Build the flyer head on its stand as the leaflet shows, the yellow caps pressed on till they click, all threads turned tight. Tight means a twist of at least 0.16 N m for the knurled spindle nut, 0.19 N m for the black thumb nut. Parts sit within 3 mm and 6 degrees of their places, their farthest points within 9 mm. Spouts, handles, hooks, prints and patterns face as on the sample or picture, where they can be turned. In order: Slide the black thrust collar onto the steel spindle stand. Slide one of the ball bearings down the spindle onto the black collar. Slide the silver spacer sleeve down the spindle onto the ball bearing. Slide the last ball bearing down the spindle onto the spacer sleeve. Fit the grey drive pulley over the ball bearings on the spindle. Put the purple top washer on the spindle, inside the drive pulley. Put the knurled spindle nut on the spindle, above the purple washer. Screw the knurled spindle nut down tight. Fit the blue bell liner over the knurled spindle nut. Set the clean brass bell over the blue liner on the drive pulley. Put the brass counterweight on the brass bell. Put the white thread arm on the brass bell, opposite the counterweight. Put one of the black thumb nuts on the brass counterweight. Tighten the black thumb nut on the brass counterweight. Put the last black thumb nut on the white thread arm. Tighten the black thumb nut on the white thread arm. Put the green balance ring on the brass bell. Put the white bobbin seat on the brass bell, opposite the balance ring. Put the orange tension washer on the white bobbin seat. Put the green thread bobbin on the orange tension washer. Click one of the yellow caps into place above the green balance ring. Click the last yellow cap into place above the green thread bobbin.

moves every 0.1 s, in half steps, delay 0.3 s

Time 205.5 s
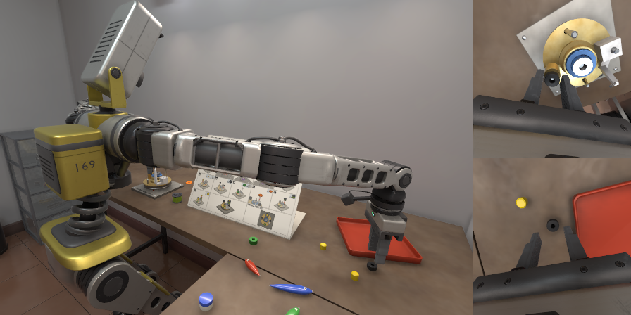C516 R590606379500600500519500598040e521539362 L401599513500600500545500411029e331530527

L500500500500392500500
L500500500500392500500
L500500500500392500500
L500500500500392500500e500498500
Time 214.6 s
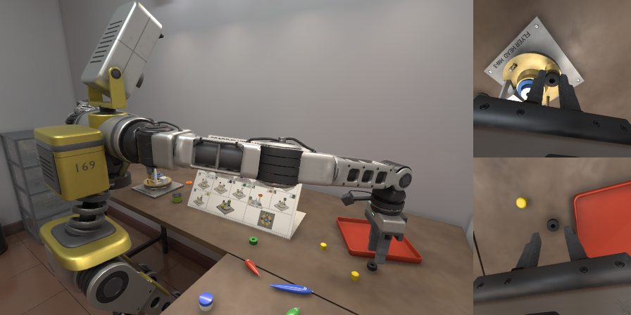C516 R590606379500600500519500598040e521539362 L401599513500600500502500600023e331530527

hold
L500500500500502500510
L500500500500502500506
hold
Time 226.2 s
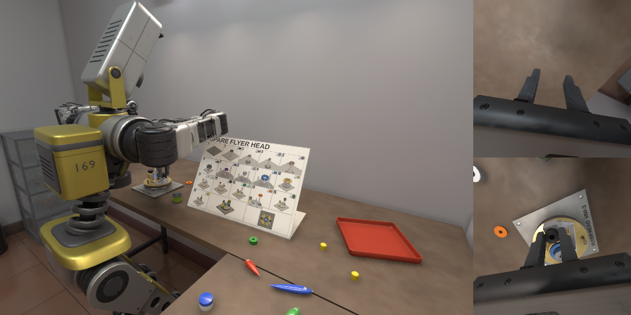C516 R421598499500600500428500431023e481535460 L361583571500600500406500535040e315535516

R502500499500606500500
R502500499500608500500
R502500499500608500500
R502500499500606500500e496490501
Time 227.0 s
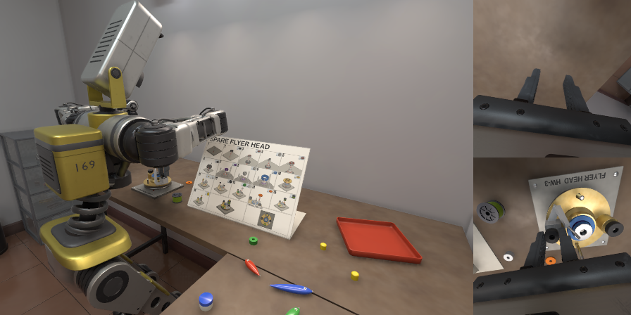C516 R421598499500600500423500564023e481532460 L361583571500600500406500535040e315535516

R500502500500606500500
R500502500500608500500
R500502500500608500500
R500502500500606500500
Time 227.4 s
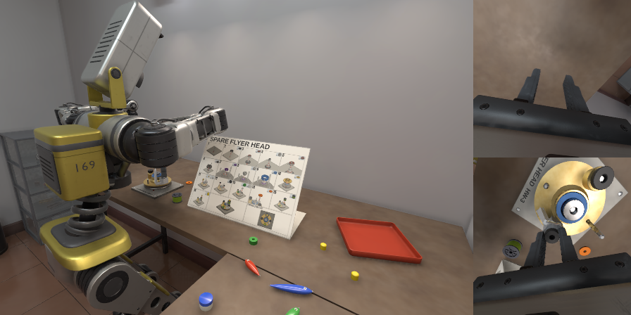C516 R421598499500600500494500600023e481531460 L361583571500600500406500535040e315535516

R500502500500606500500e499486498
R501502502500608500500
R501502502500608500500
R501502502500606500500
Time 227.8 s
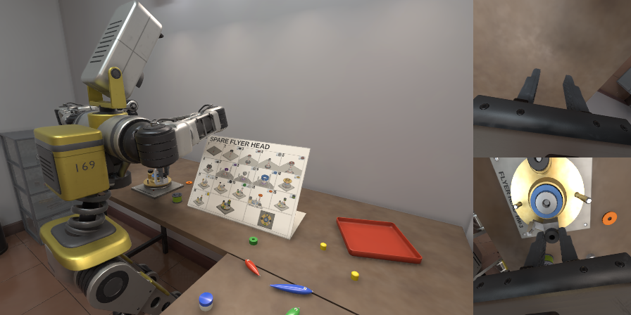C516 R421598499500600500568500573023e480529460 L361583571500600500406500535040e315535516

R501502502500606500500
R503502501500608500500
R503502501500608500500
R503502501500606500500
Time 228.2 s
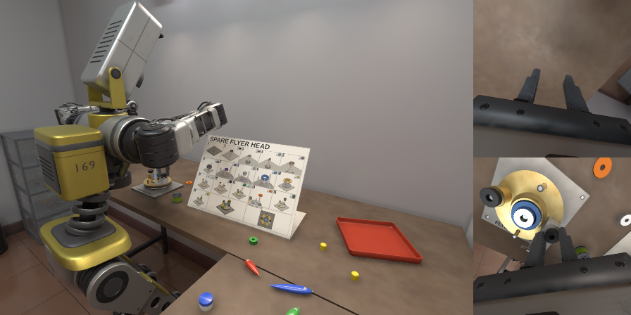C516 R421598499500600500600500501023e480527460 L361583571500600500406500535040e315535516

R503502501500606500500
R503502501500608500500
R503502501500608500500
R503502501500604500500
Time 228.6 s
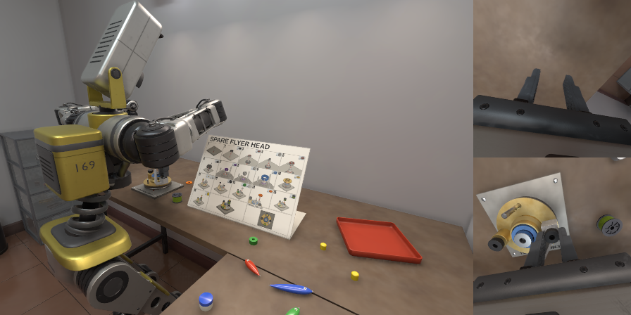C516 R421598499499600500570500429023e479524460 L361583571500600500406500535040e315535516

R503502501499590498500
R503502501499568498500
R503502501500538500500
hold
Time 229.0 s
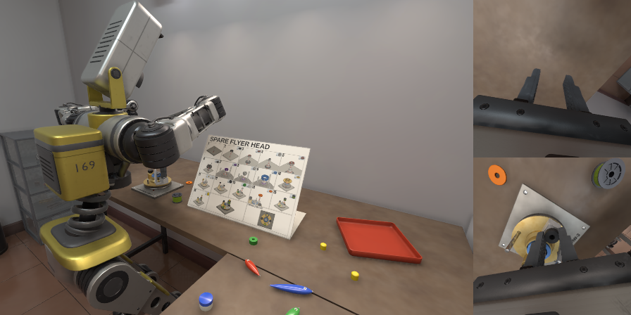C516 R421598499499600500499500400023e477521460 L361583571500600500406500535040e315535516

hold
R500500500500500500500
hold
hold
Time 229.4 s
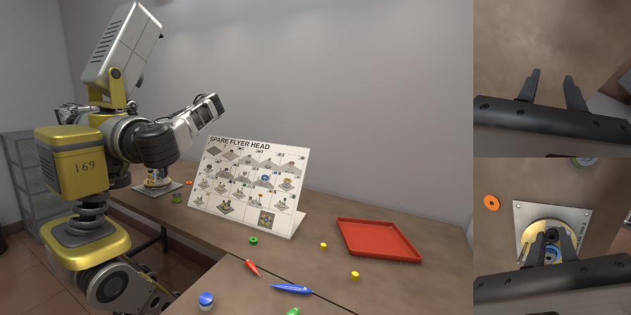C516 R421598499500600500475500403023e477520460 L361583571500600500406500535040e315535516

hold
R500500500500498500510
R503500501500500500505
R504502501500498500500
R502502499500478500500
R500500500500452500500
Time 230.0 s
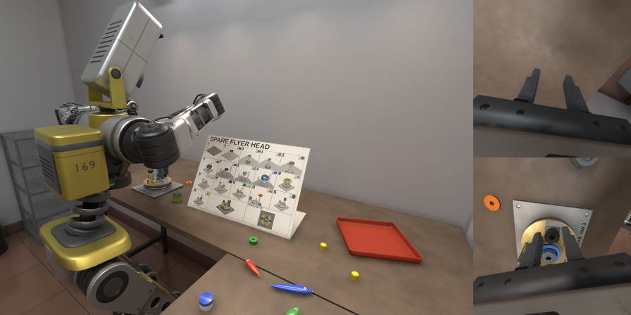C516 R421598499500600500475500403033e477520460 L361583571500600500406500535040e315535516

R500498500500424500500
R500500500500404500500
R500500500500396500500
R500500500500394500500
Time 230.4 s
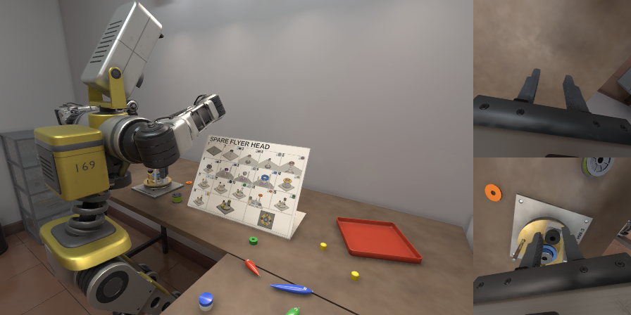C516 R421598499500600500509500400028e478522460 L361583571500600500406500535040e315535516

R500500500502394499500
R500500500500394500500
R500500500500392500500
R500500500500392500500
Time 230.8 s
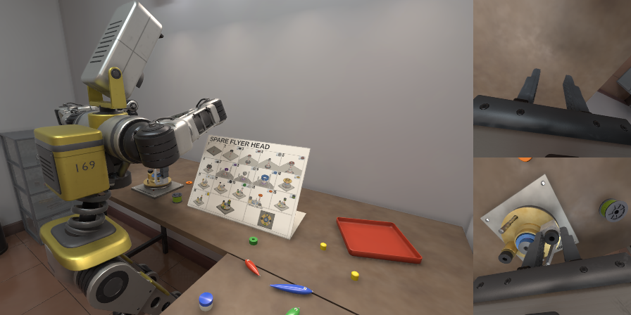C516 R421598499500600500577500437028e479525460 L361583571500600500406500535040e315535516

R500500500500394500500
R498500501500394500500
R500500500500392500500
R500500500500392500500
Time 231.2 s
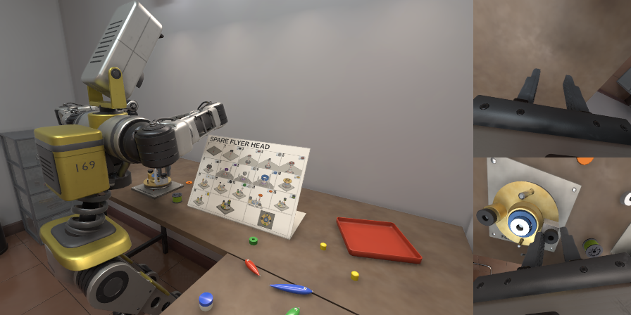C516 R421598499500600500599500512028e480528460 L361583571500600500406500535040e315535516

R500500500500394500500
R500500500500394500500
R500502500500392500500
R500502500500392500500
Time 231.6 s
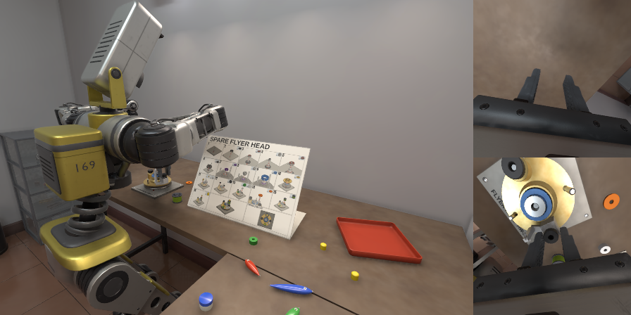C516 R421598499500600500559500581028e481530460 L361583571500600500406500535040e315535516

R500500500500394500500
R500500500500394500500
R500500500498392501500
R500500500500392500500
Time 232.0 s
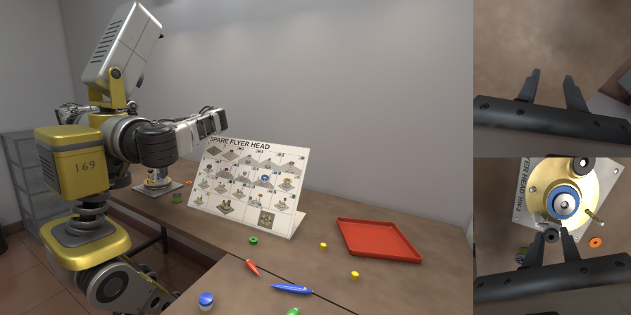C516 R421598499500600500482500598028e481532460 L361583571500600500406500535040e315535516

R500500500500394500500
R500500500500394500500
R500500500500392500500
R500500500500392500500
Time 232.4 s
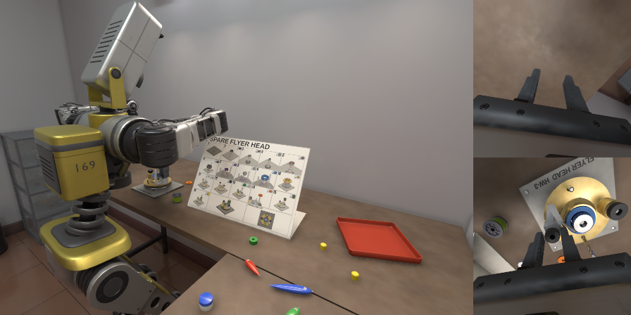C516 R421598499500600500416500555028e481533460 L361583571500600500406500535040e315535516

R500500500500394500500
R500500500500396500500
R500500500500408500500
R500500500500426500500
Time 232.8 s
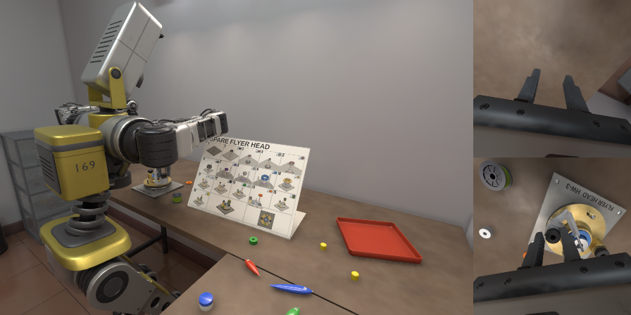C516 R421598499500600500403500477028e481534460 L361583571500600500406500535040e315535516

R500500500500456500500
R500500500500484500500
hold
R500500500500500500472
